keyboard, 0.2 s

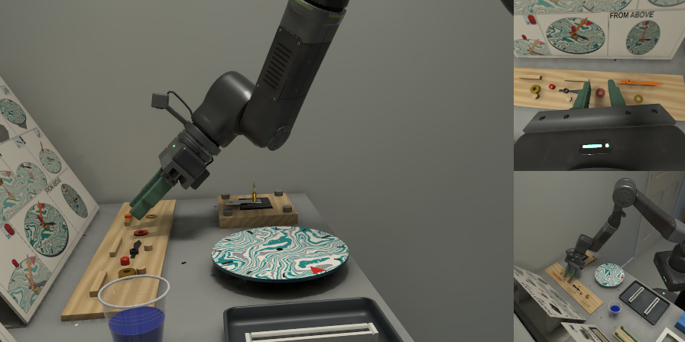R -189 223 733, -70 69 -18, -25 0 97, 32. Camera 275, -1 23 97, 100 3 0

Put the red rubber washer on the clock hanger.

> f6
